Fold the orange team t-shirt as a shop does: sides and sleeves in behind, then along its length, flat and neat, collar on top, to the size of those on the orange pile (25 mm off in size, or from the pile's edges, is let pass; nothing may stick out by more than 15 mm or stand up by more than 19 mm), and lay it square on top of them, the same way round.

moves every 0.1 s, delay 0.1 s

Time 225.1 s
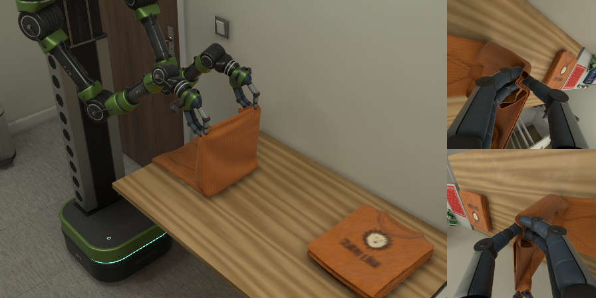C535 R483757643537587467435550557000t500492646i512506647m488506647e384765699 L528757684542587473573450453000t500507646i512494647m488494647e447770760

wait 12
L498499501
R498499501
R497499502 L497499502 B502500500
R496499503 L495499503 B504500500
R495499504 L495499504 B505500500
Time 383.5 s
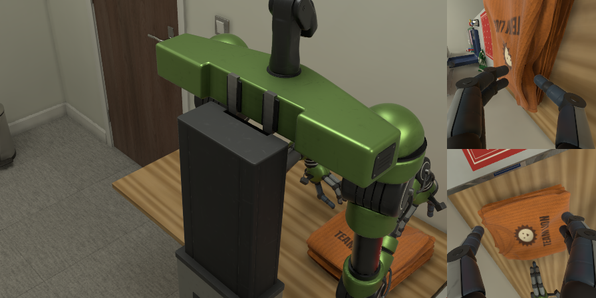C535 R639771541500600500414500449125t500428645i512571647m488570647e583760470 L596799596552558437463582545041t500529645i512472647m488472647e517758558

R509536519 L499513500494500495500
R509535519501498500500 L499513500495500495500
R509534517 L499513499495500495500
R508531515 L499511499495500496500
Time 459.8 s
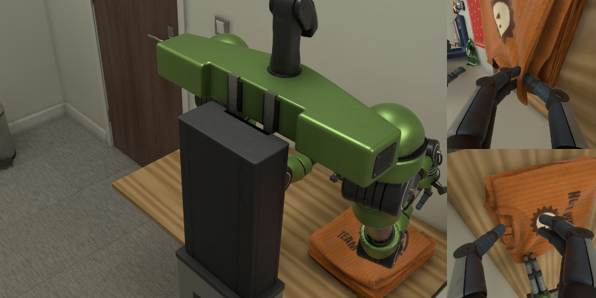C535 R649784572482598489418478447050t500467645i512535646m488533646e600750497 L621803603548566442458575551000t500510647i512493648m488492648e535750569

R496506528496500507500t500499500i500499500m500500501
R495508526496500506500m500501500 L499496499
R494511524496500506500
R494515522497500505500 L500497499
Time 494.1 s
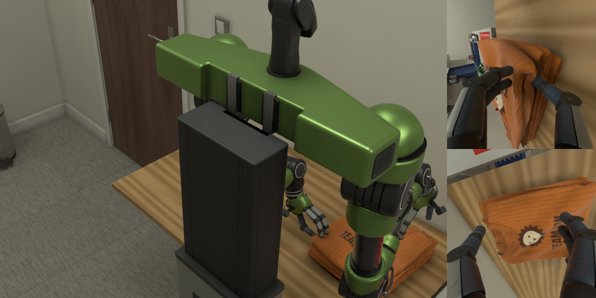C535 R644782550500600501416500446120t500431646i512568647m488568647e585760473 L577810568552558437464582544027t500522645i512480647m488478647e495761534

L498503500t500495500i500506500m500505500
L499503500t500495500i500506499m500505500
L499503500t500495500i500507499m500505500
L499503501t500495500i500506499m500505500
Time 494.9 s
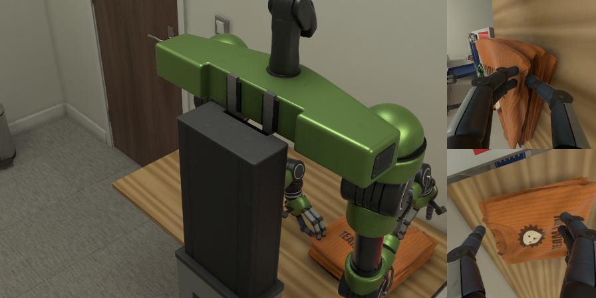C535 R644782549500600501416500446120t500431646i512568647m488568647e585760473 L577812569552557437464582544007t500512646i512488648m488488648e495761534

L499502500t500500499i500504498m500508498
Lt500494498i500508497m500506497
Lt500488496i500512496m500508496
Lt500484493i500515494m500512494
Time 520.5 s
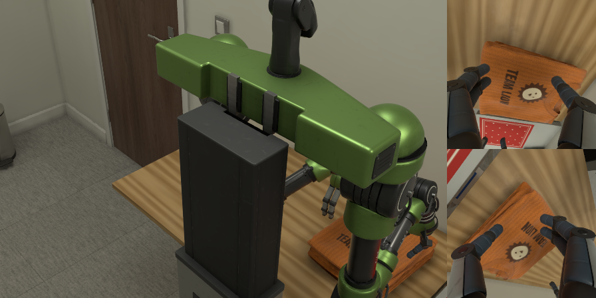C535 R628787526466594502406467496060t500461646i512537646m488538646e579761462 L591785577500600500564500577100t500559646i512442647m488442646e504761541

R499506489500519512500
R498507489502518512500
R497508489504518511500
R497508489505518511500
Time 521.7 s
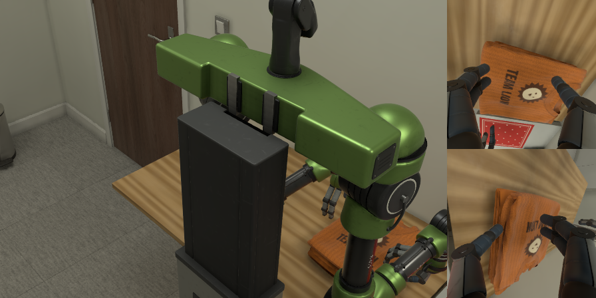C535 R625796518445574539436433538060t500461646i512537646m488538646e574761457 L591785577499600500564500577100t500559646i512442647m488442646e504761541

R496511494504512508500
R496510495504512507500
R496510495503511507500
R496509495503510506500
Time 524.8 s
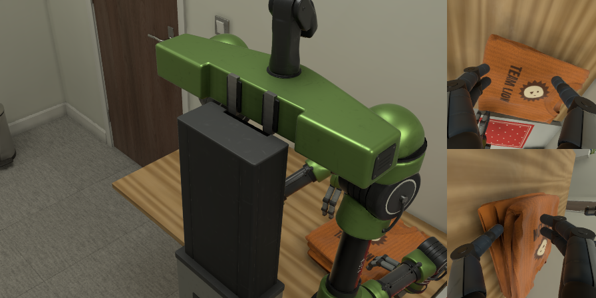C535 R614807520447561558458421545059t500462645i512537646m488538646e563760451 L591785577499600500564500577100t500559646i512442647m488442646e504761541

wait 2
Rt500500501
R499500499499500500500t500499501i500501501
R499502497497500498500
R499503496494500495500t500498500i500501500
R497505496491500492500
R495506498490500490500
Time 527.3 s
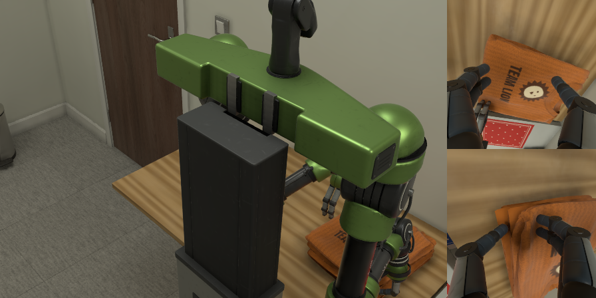C535 R612814520475593527437463568045t500469645i512532646m488531646e567760445 L591785577499600500564500577100t500559646i512442647m488442646e504761541

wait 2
R499502500
Ri500498501
Rt500505500i500496501m500496501
R500502499501500501500i500490500m500495500
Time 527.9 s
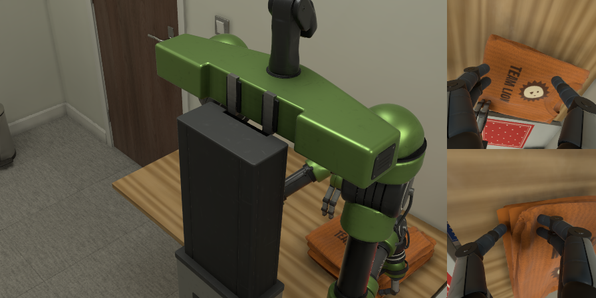C535 R612813520478595524436468569048t500467646i512533646m488532646e568760445 L591785577499600500564500577100t500559646i512442647m488442646e504761541

R501503497502500502500t500506500i500495500m500495500
R502503496502500503500t500503500i500499500m500494500
R502503496503500503500t500500499
R502503496504500503500i500499500
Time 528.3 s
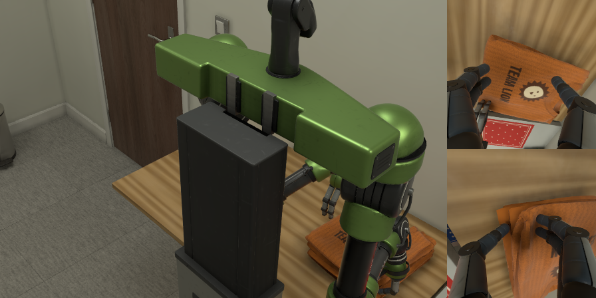C535 R612813520476594526436465569042t500472646i512532647m488530647e567760445 L591785577500600500564500577100t500559646i512442647m488442646e504761541

R503502495504500504500t500503500i500498500m500497499
R503502495504500504500t500508499i500494499m500494498
R502502495504500504500t500508498m500493498
Rt500501501i500494500m500494500
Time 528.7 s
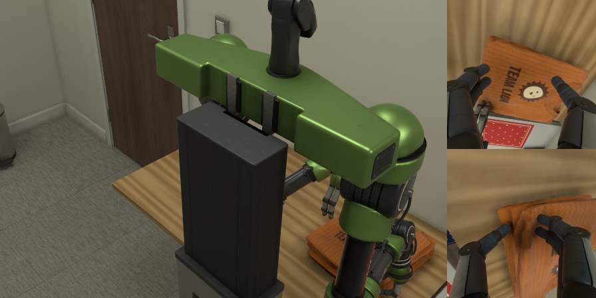C535 R613814519472591530438459567038t500475645i512532647m488529647e565760445 L591785577500600500564500577100t500559646i512442647m488442646e504761541

Rt500498501i500495500
Ri500495500m500496500
Ri500495500
Ri500495500
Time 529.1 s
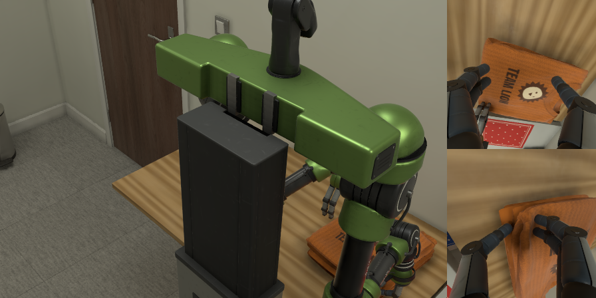C535 R613814518470590533439456566034t500476646i512528647m488526647e565759445 L591785577500600500564500577100t500559646i512442647m488442646e504761541

Rt500507498i500495499m500494499
Rt500501500i500495500m500497500
Rt500505499i500495499m500495499
R500502497t500498501i500495500m500498500
R501502496t500497501
R502502496i500494499
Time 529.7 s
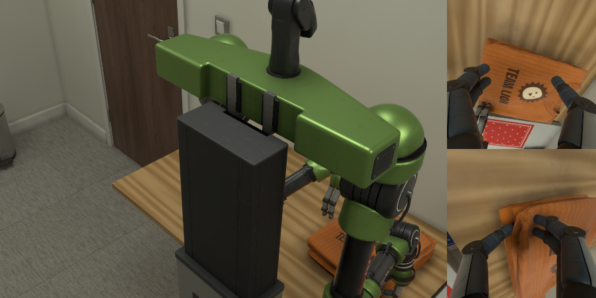C535 R613814518470590533439456566030t500478645i512527647m488525647e565759445 L591785577500600500564500577100t500559646i512442647m488442646e504761541

R502502496i500493499m500497499
R502502496t500500499i500492499m500496499
Ri500491499m500495499
Ri500490498m500494499
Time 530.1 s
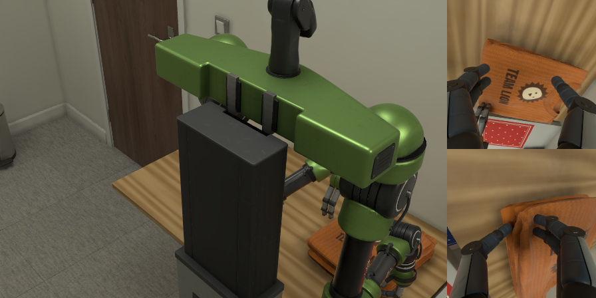C535 R614814518470590533439456566034t500476646i512528648m488526647e564759445 L591785577500600500564500577100t500559646i512442647m488442646e504761541

Ri500489497
Ri500488497m500493498
Ri500488497
Ri500488497m500493498
R500501498i500488497
R500496497t500502499i500494498m500496499
R500490497t500507498i500493498m500494498
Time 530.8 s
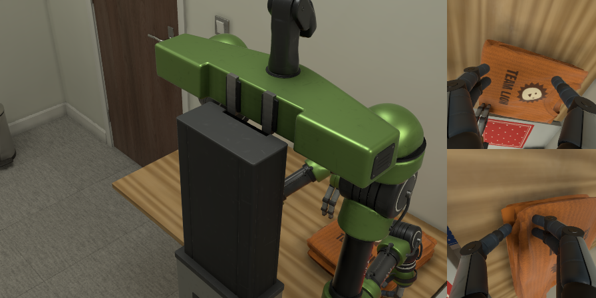C535 R614814517470590533439456566031t500476645i512524647m488523646e564759445 L591785577500600500564500577100t500559646i512442647m488442646e504761541

R500485497t500510497i500492498m500492498
R500483498m500494499
R500487498t500503500m500497500
R499492499t500499502i500499501m500500501
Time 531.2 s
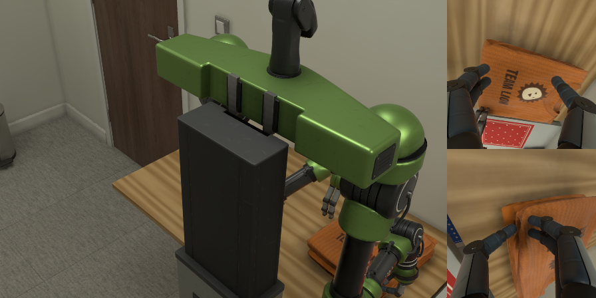C535 R615810517470590532439456566015t500485642i512518645m488516645e564759445 L592785577499600500564500577100t500559646i512442647m488442646e504761541

Rt500498502
Rt500491503i500506502m500507502
Ri500506501
Rt500494501
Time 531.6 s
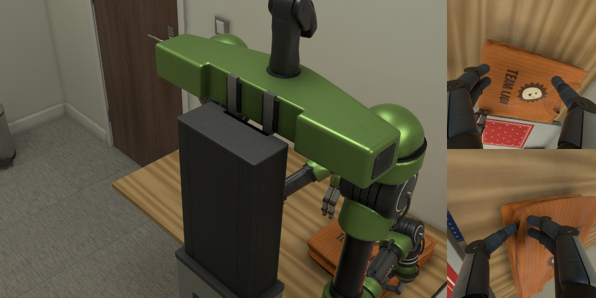C535 R615808517470590532439456566016t500483644i512517646m488517646e564759445 L591785577500600500564500577100t500559646i512442647m488442646e504761541

Rm500502500
R501499500t500497500i500504500m500503500
R506496502502501502500t500490500i500511500m500511500
R513493505504501503500m500510500
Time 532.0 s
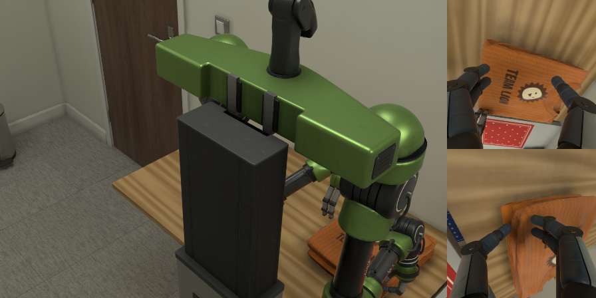C535 R615808517470590532439456566032t500475646i512524647m488524647e564759445 L591785577500600500564500577100t500559646i512442647m488442646e504761541

R521490508505501505500
R526488511506500506500
R531487515507500507500
R534487518508501507500
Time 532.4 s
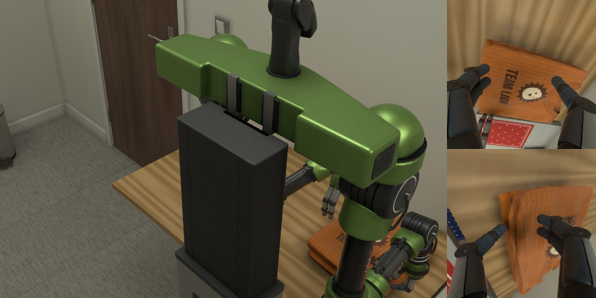C535 R621805520465586538442449563049t500466646i512533647m488533647e567760451 L591785577499600500564500577100t500559646i512442647m488442646e504761541

R537489521509501508500
R539491523509501508500
R541494526509501507500
R542497529508501506500
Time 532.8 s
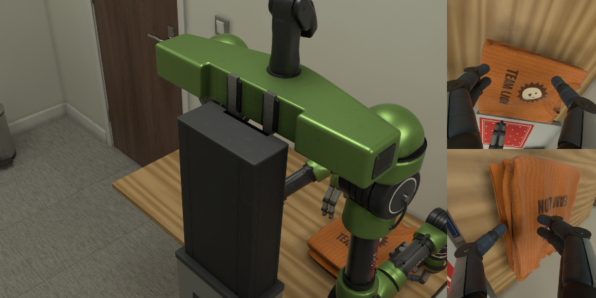C535 R633802527458578546448438558050t500466646i512533647m488533647e577761460 L591785577500600500564500577100t500559646i512442647m488442646e504761541

R543499531507501505500
R543500533506501505500
R542500533506501505500
R540501532505501504500
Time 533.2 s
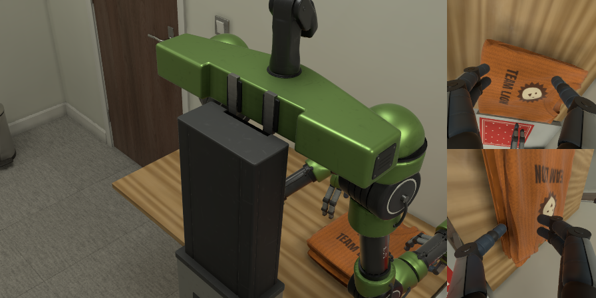C535 R646801536454572552452431554050t500466646i512533647m488533647e591759469 L591785577499600500564500577100t500559646i512442647m488442646e504761541

R538501531505501504500
R535502529504501503500
R530502526504501503500
R525501522503501502500
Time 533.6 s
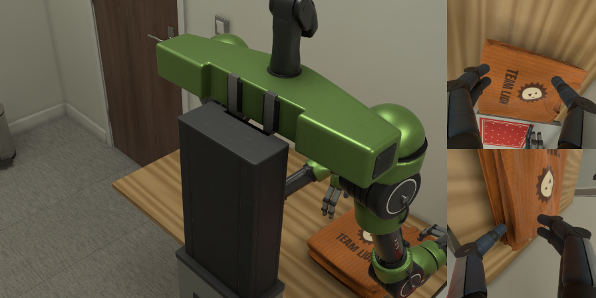C535 R660802547450566556457425550050t500466646i512533647m488533647e605754477 L592785577499600500564500577100t500559646i512442647m488442646e504761541

R516500515
R509500508
hold
hold
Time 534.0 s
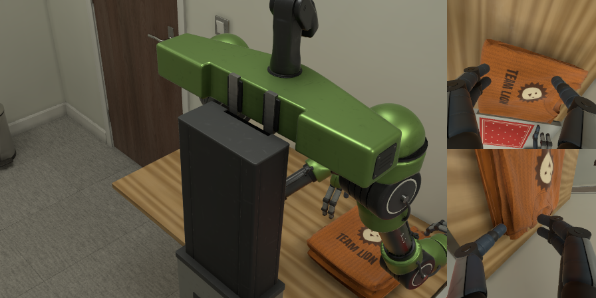C535 R666803552450564558458423549050t500466646i512533647m488533647e613750482 L592785577499600500564500577100t500559646i512442647m488442646e503761541

R499499500
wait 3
R499500502t500501500i500499500m500499500
R498501504499500499500t500507498i500495499m500495499
R498502507498500498500t500504500i500497500m500496500
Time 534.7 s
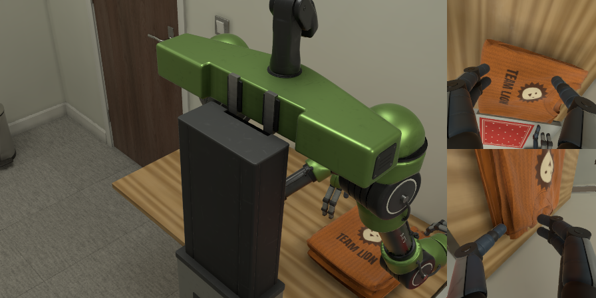C535 R666803552450564558458423549049t500466646i512533647m488533647e613750482 L591785577499600500564500577100t500559646i512442647m488442646e504761541

R497503509497500497500t500505499i500496499m500496499
R496504510496500496500t500511497i500491498m500491498
R495505510496500496500t500502500i500499500m500498500
R495506508496500496500t500496501i500501501m500501501
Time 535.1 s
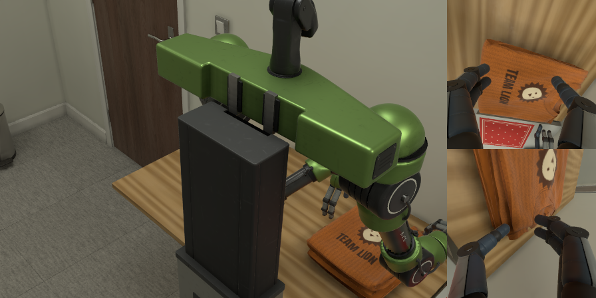C535 R665804554451567556457425550039t500472645i512529646m488528646e613750484 L591785577499600500564500577100t500559646i512442647m488442646e504761541

R495507507496500496500t500494502
R495507506496500496500
R494505506496500496500m500501500
R493503507
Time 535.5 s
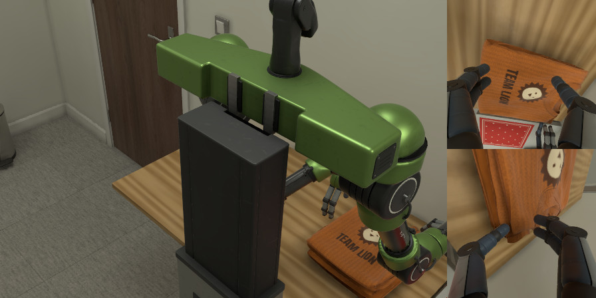C535 R664806557454571553453430554039t500472645i512528646m488527647e612750486 L591785577499600500564500577100t500559646i512442647m488442646e504761541

R492501508
hold
hold
hold
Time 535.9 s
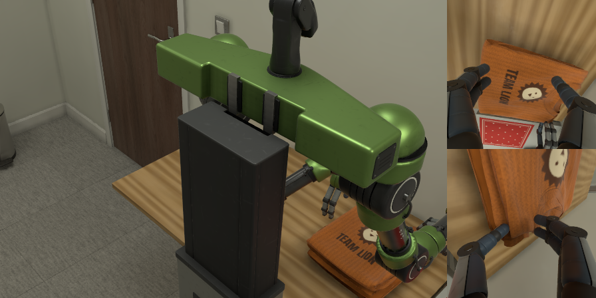C535 R662807560456574551451433556039t500471645i512528646m488528647e611750487 L591785577499600500564500577100t500559646i512442647m488442646e504761541

hold
hold
R499500499501500501500t500504500i500496500m500496500
R500500498502500502500t500505500i500495500m500495500
R501501497503500503500t500505500m500495500
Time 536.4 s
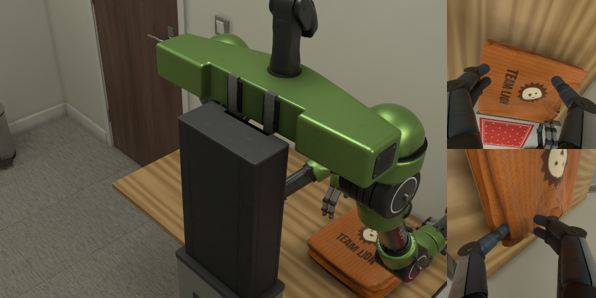C535 R662807560456574551452433556038t500472645i512527646m488527646e610750487 L591785577499600500564500577100t500559646i512442647m488442646e503761541

R501501497504500503500t500505500i500495500m500495500
R501501497504500503500t500505500i500495500m500495500
R501501497504500503500t500505500i500495500m500495500
R501502497504500503500t500505500i500495500m500495500
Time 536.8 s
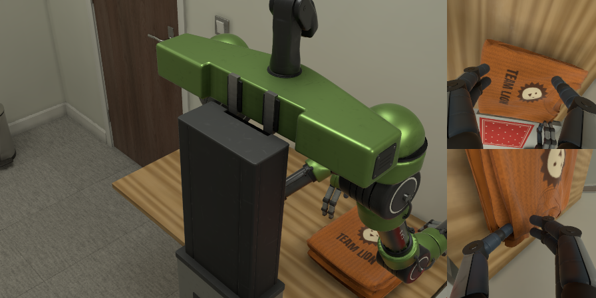C535 R662808559453570554454429553024t500479645i512520646m488520647e611750486 L591785577499600500564500577100t500559646i512442647m488442646e503761541

R501502498504500503500t500505500i500495500m500495500
R501502498504500503500t500505500i500495500m500495500
R501502498503500503500t500505500i500495500m500495500
R501502497502500503500t500505500i500495500m500495500
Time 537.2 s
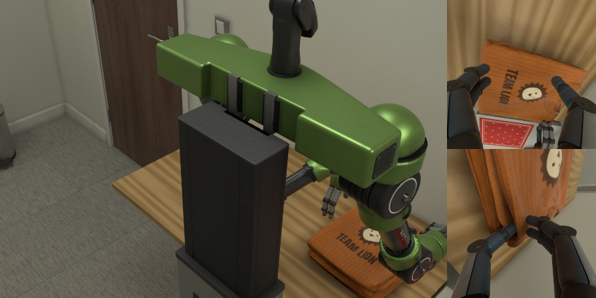C535 R663809559451566557457425550012t500485646i512515646m488514647e612750485 L591785577499600500564500577100t500559646i512442647m488442646e503761541

R501502498t500505500i500495500m500495500
R501502498t500505500i500495500m500495500
R500502498t500505500i500495500m500495500
R500502498t500506500i500494500m500494500
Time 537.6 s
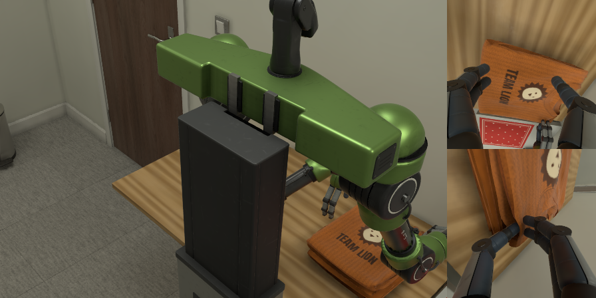C535 R664810558449564558458423548003t500490646i512510647m488510647e614749485 L591785577499600500564500577100t500559646i512442647m488442646e503761541

Rt500507499i500493499m500493499
Rt500502499i500492499m500492499
Rt500505498i500495498m500495498
Rt500511496i500491496m500491496
Rt500516493i500488494m500488494
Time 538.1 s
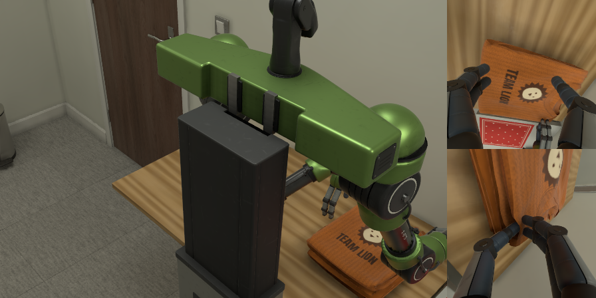C535 R664810558449564558458423548001t500491647i512509648m488508648e614749485 L591785577499600500564500577100t500559646i512442647m488442646e503761541

Rt500518491i500486493m500486493
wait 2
Ri500486494
R499498499
R500496499
R501494500
R502493500
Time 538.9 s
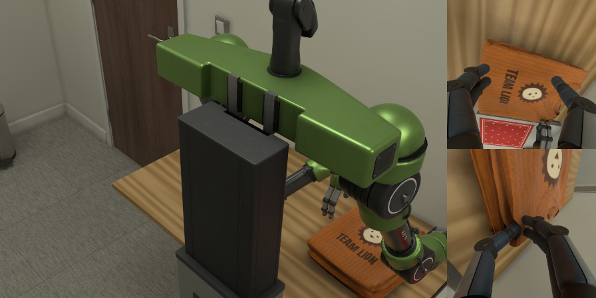C535 R664810558449564558458423549000t500492647i512508648m488508648e614749485 L591785577499600500564500577100t500559646i512442647m488442646e504761541

R503492500
R504494500
R506496501
R507498502
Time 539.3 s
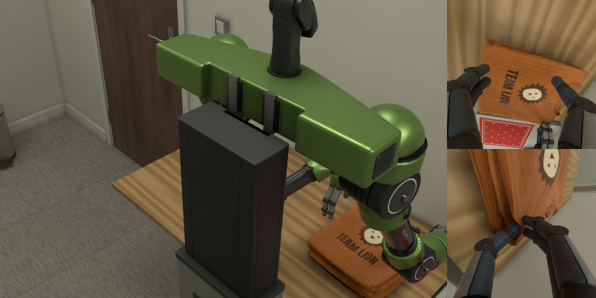C535 R665808558450564558458423549000t500492647i512508648m488508648e614749485 L591785577499600500564500577100t500559646i512442647m488442646e504761541

R508499502
R508500502
R507501502
hold
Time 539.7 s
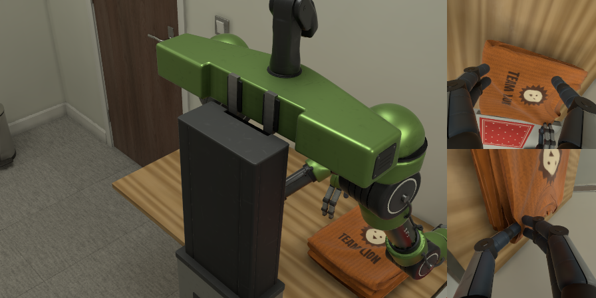C535 R668808558449564558458423548000t500492647i512509648m488508648e617747487 L591785577499600500564500577100t500559646i512442647m488442646e503761541

hold
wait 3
R499500500
R498502501
R497503502
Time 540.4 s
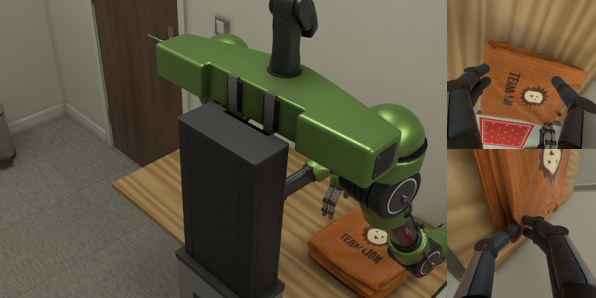C535 R669808559449564558458423548000t500492647i512509648m488508648e618746487 L591785577499600500564500577100t500559646i512442647m488442646e503761541

R496503502
hold
hold
R499500500
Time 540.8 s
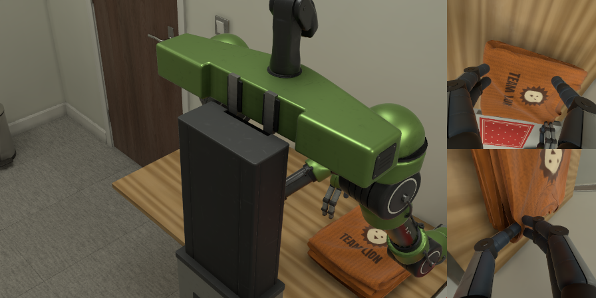C535 R668809560449564558458423549000t500492647i512509648m488508648e618746488 L591785577499600500564500577100t500559646i512442647m488442646e503761541

hold
hold
R499499500
hold
hold
R499499500
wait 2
R498498501t500514493i500489495m500489495
R498497502t500500497i500501498m500501498
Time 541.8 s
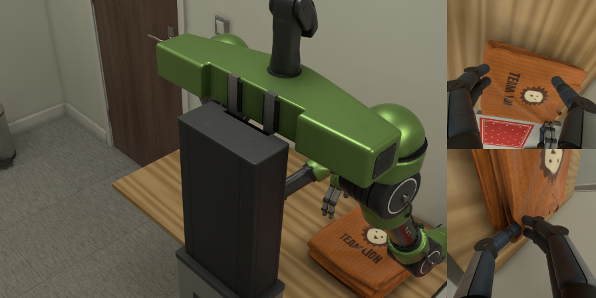C535 R668809560449564558458423549000t500492647i512509648m488508648e618746488 L591785577499600500564500577100t500559646i512442647m488442646e503761541

R497496502t500485499i500515499m500515499
R497496502t500480499i500519499m500519499
R497496502t500481500i500518500m500518500
R497496501t500491500i500509500m500510500
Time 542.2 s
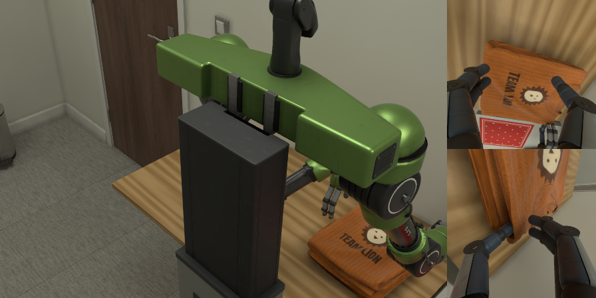C535 R667808561450564558458423549029t500476645i512522647m488522647e618746488 L591785577499600500564500577100t500559646i512442647m488442646e503761541

R497496501t500496500m500504500
R497496501t500497501
R497496502
R497496502
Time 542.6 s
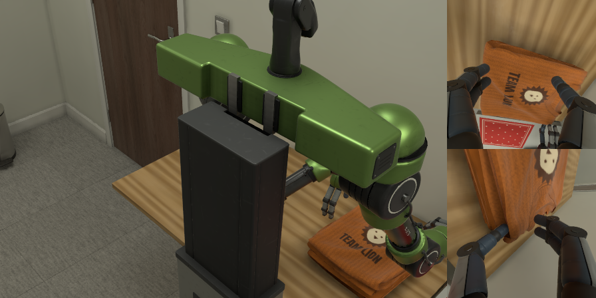C535 R667807561450564558458423549041t500471646i512528647m488528647e617746488 L591785577499600500564500577100t500559646i512442647m488442646e503761541

R497496502t500499500
R497496502t500501500
R497495502
hold
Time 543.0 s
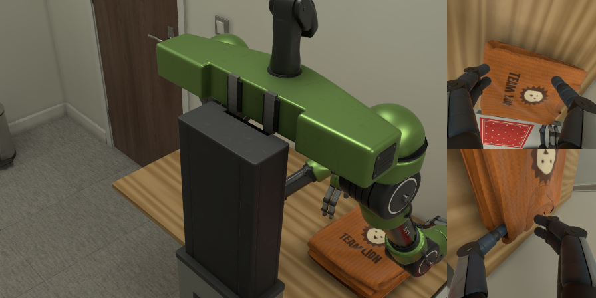C535 R666806562450564558458423549041t500470646i512528647m488528647e617746488 L591785577499600500564500577100t500559646i512442647m488442646e503761541

R501496498
R504497495
R507497492
R508498489
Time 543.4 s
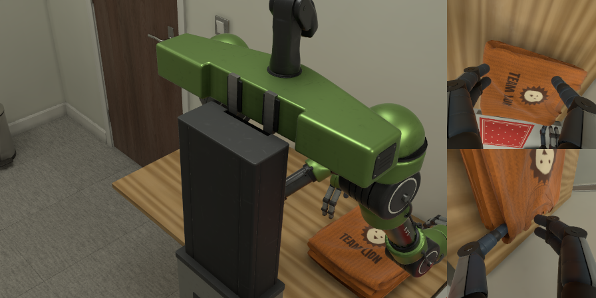C535 R667805561450564558458423549040t500471646i512528647m488528647e617746488 L591785577499600500564500577100t500559646i512442647m488442646e503761541

R509497488
R510496488
R509495489
R507494491
